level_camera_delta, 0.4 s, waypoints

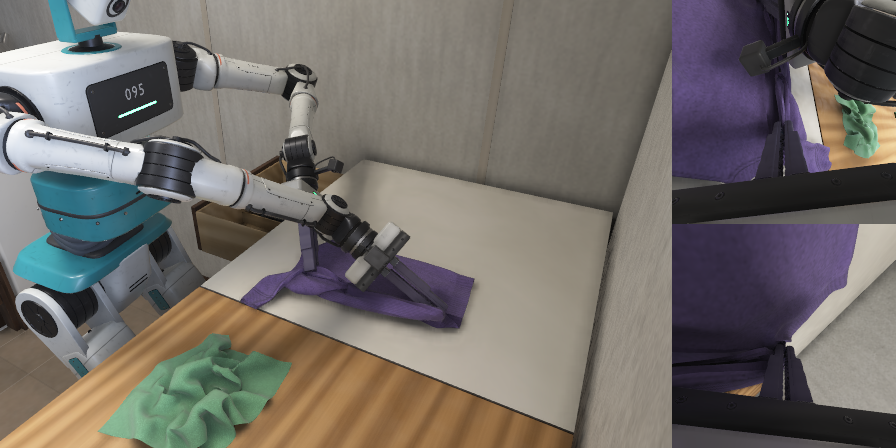R 180 586 695, 75 50 -42, 64 -71 29, 4. L -52 586 824, 11 66 -74, -37 -67 -65, 4. Base. Camera 1417, 0 51 86, 100 1 0

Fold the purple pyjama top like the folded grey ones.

R500500500500500500496 L499500502500500500499 B500500500
